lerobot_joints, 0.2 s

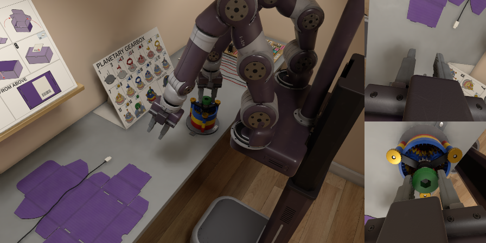R joints -33 10 42 103 0 26 83, 328 -16 139, -1 -1 -100, -76 -65 2, 43. L joints 24 17 -2 148 -133 1 -152, 338 316 204, 28 14 -95, 94 14 30, 34. Torso joints 795. Base. Camera -110 933 948, 37 -64 -67, -83 -55 7
{"right_j1.pos": -32.8, "right_j2.pos": 10.3, "right_j3.pos": 42.1, "right_j4.pos": 102.7, "right_j5.pos": -0.1, "right_j6.pos": 25.9, "right_j7.pos": 82.6, "right_grip.pos": 46, "left_j1.pos": 23.8, "left_j2.pos": 16.9, "left_j3.pos": -2.1, "left_j4.pos": 147.8, "left_j5.pos": -132.7, "left_j6.pos": 1.3, "left_j7.pos": -151.8, "left_grip.pos": 36, "t1.pos": 794.7, "forward.pos": 0.0, "left.pos": 0.0, "turn_left.pos": 0.0}

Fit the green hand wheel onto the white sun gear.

{"right_j1.pos": -32.4, "right_j2.pos": 14.6, "right_j3.pos": 40.0, "right_j4.pos": 98.8, "right_j5.pos": 0.7, "right_j6.pos": 32.3, "right_j7.pos": 81.5, "right_grip.pos": 38, "left_j1.pos": 23.8, "left_j2.pos": 17.1, "left_j3.pos": -2.2, "left_j4.pos": 147.8, "left_j5.pos": -132.6, "left_j6.pos": 1.2, "left_j7.pos": -151.8, "left_grip.pos": 36, "t1.pos": 794.7, "forward.pos": -0.1, "left.pos": 0.1, "turn_left.pos": 0.0}
